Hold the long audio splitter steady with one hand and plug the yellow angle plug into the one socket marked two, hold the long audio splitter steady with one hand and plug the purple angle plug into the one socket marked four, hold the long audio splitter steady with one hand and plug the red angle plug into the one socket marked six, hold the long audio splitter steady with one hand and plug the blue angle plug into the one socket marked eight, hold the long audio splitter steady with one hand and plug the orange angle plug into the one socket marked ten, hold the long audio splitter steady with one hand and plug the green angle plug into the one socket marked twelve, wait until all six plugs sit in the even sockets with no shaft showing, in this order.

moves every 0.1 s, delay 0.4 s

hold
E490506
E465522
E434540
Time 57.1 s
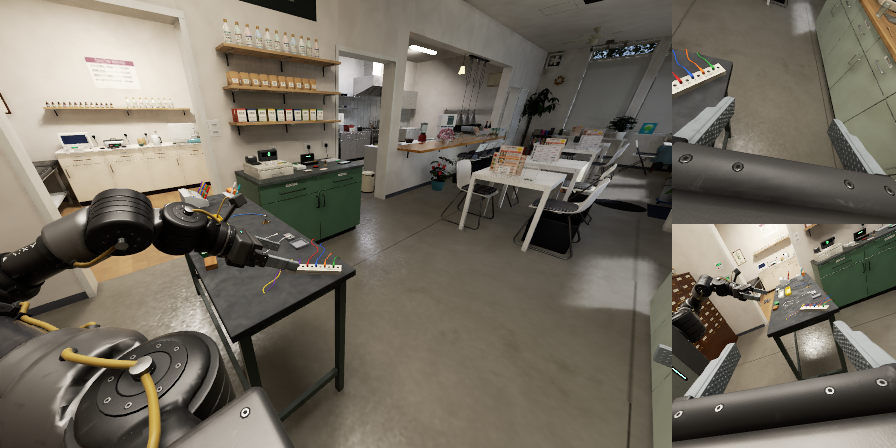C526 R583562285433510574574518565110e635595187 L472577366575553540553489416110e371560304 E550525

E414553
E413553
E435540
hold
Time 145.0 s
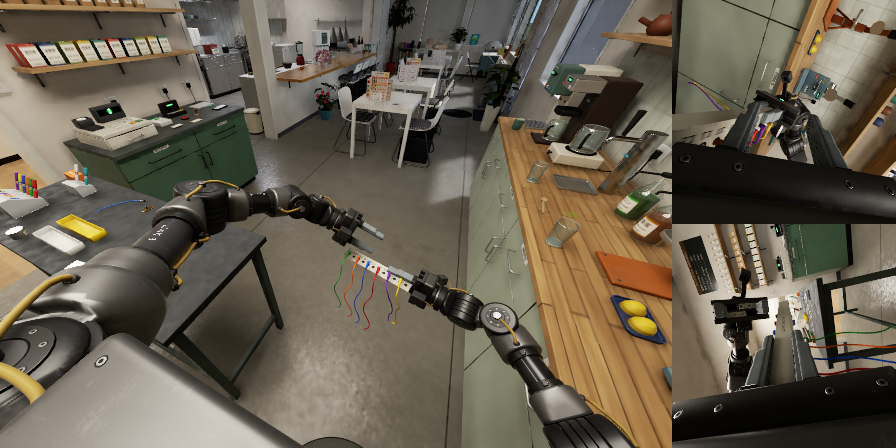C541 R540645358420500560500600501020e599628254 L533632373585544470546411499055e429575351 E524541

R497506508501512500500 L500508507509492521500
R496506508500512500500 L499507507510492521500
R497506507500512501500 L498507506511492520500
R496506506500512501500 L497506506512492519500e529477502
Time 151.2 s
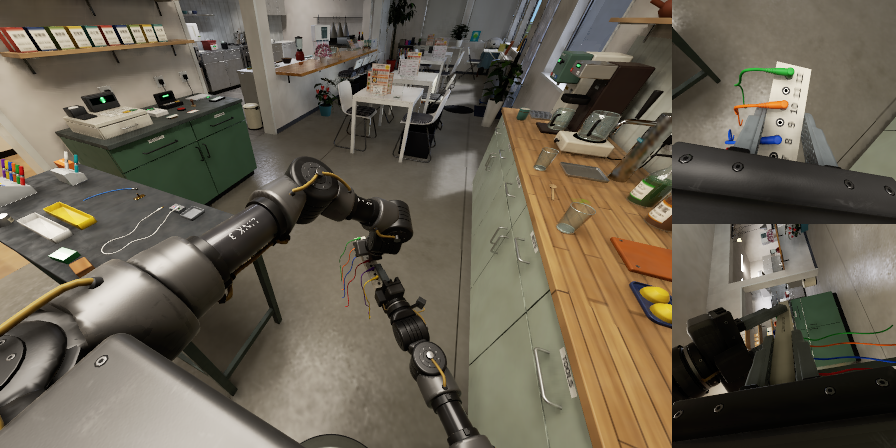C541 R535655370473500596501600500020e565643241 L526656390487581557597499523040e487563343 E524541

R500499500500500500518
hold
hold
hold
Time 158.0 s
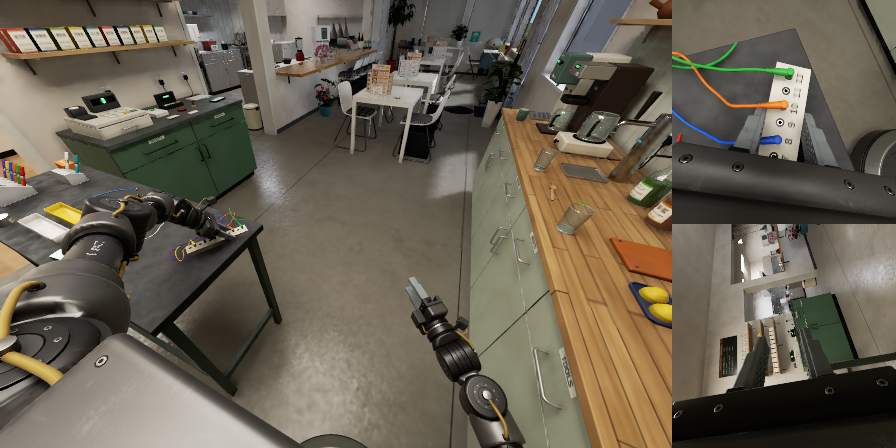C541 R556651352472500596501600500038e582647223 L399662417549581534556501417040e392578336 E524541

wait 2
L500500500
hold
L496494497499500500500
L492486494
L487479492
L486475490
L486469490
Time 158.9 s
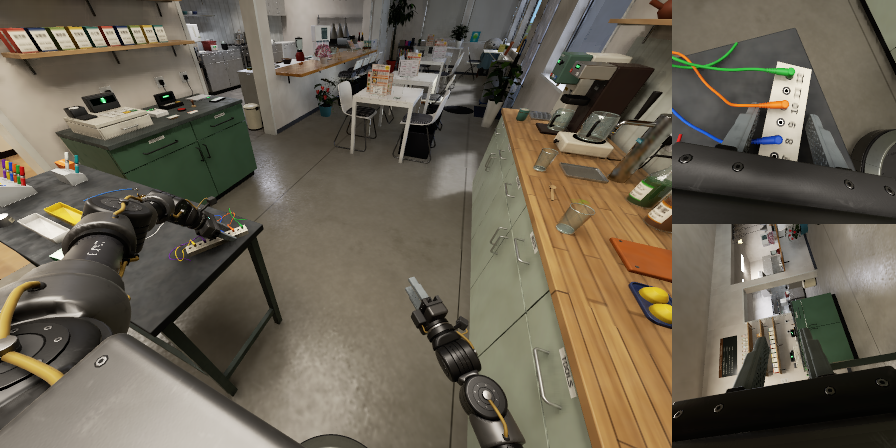C541 R556651352472500596501600500038e582647223 L399662417549581533556501417055e392578336 E524541

L488464491
L490463492
L491466493
L493473495
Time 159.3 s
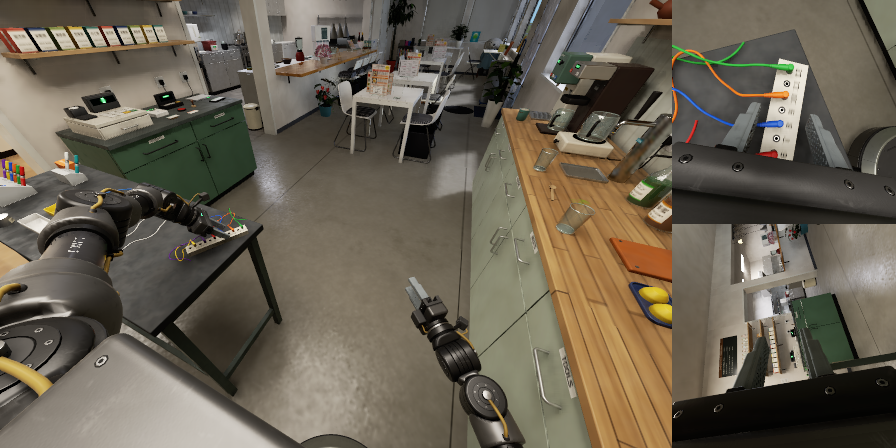C541 R556651352472500596501600500038e582647223 L394654413549581533556500417055e384569331 E524541

L495480497
L498489498
hold
hold
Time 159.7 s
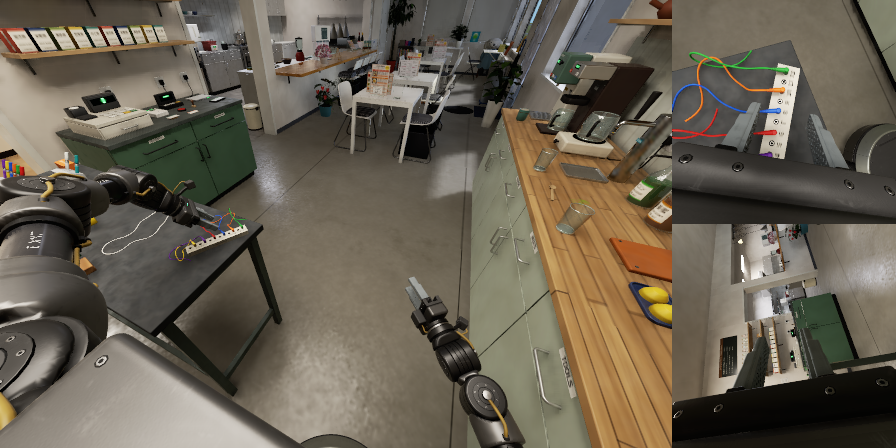C541 R556651352472500596501600500038e582647223 L389639410549581533556500417055e378560327 E524541

L500500500
hold
hold
hold
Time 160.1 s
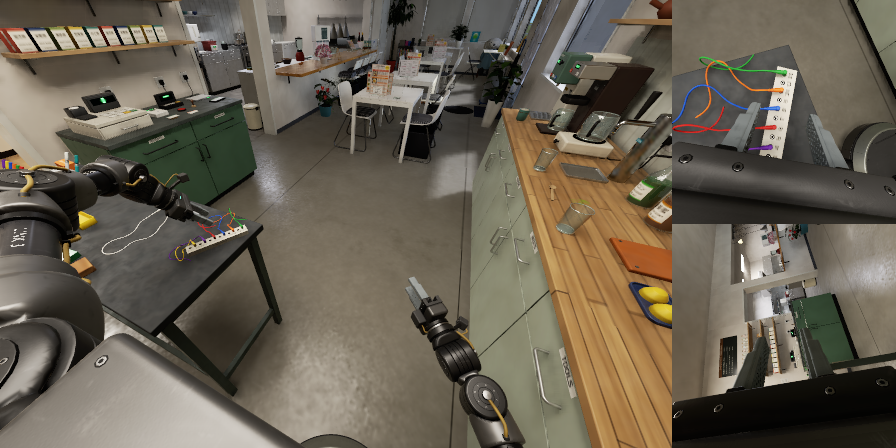C541 R556651352472500596501600500038e582647223 L389636410549581533556500417055e377558327 E524541

L500500500
hold
hold
hold
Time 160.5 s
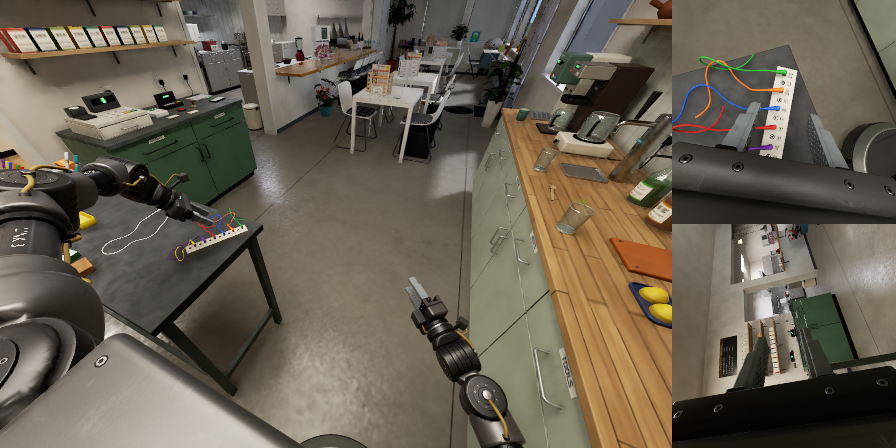C541 R556651352472500596501600500038e582647223 L389636410549581533556500417055e377558327 E524541

L500500500
hold
hold
hold
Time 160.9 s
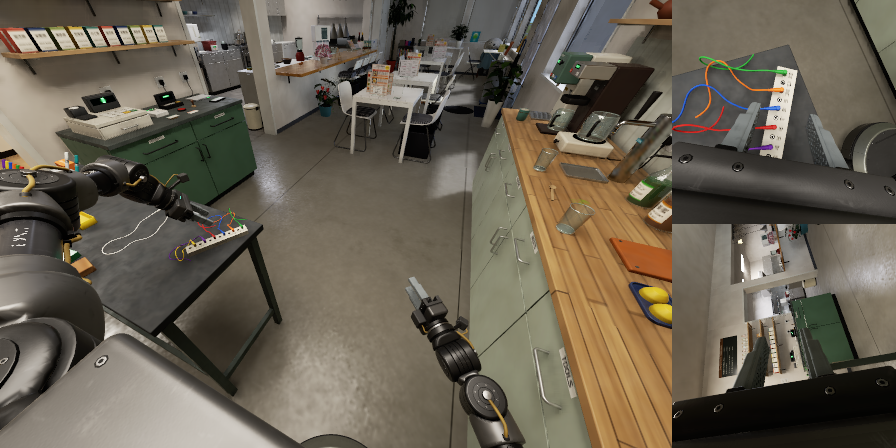C541 R556651352472500596501600500038e582647223 L389636410549581533556500417055e377559327 E524541

hold
hold
hold
hold
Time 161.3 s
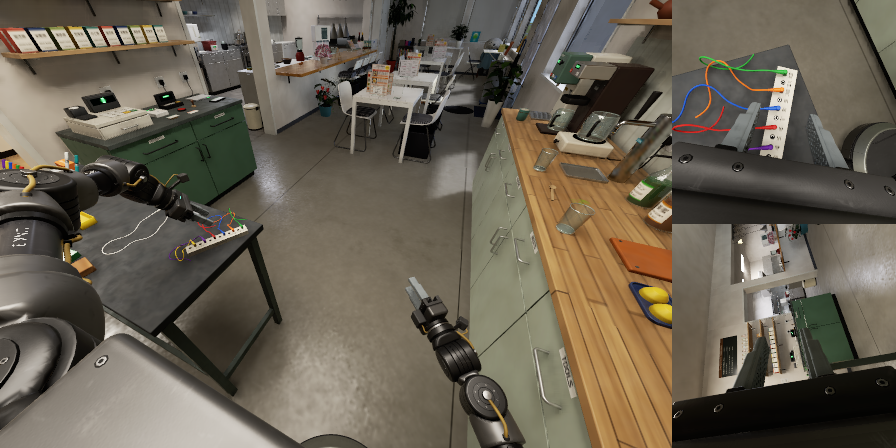C541 R556651352472500596501600500038e582647223 L389636410549581533556500417055e377559327 E524541

hold
hold
hold
hold
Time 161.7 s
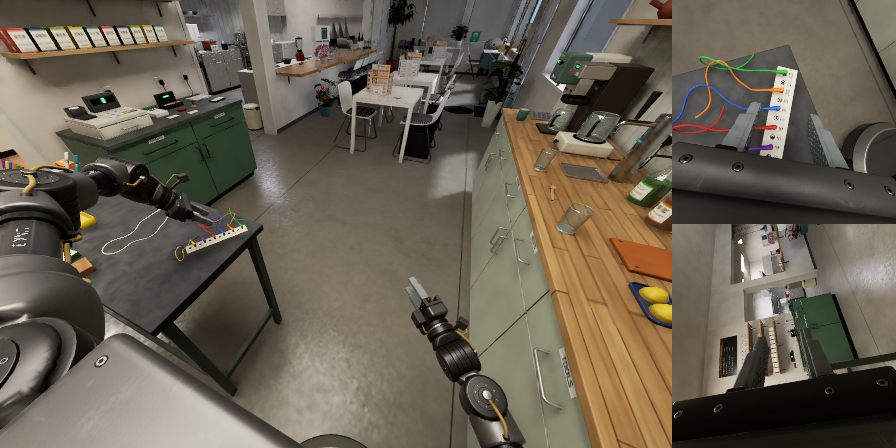C541 R556651352472500596501600500038e582647223 L389636410549581533556500417055e377559327 E524541

hold
hold
hold
hold
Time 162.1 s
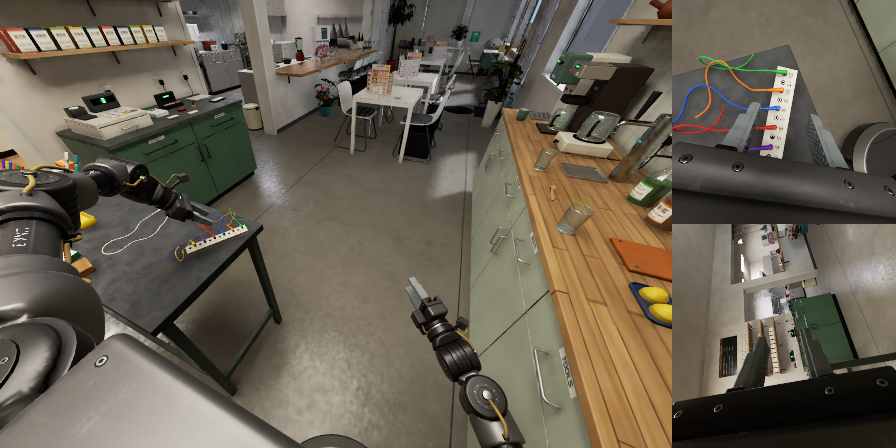C541 R556651352472500596501600500038e582647223 L389636410549581533556500417055e377559327 E524541

done
